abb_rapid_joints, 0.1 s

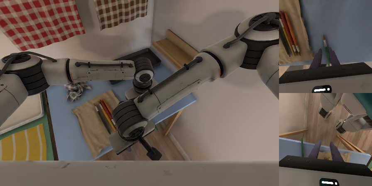R joints 89 2 -113 118 78 -71 86, 245 19 62, 0 -1 -100, -54 84 -1, 40. L joints 73 10 -96 88 74 -80 -65, 415 -11 33, 0 0 -100, 57 -82 0, 30. Torso joints 372. Base. Head 0 56. Camera 141 0 569, 56 0 -83, 0 -100 0
T_ROB_R: MoveAbsJ [89.2,2.4,-112.7,118.5,78.0,-71.1,85.6], vmax, fine, tool0;
T_ROB_R: g_MoveTo 39.9;
T_ROB_L: MoveAbsJ [73.3,10.2,-96.1,87.9,73.8,-80.5,-65.4], vmax, fine, tool0;
T_ROB_L: g_MoveTo 29.7;
Set_torso [372.3];
Set_base [0.0,0.0,0.0];
Set_head [0.0,55.9];

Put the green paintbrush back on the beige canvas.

T_ROB_L: MoveAbsJ [73.2,10.3,-96.2,87.8,73.6,-80.3,-65.4], vmax, fine, tool0;
Set_base [-0.2,0.0,0.0];
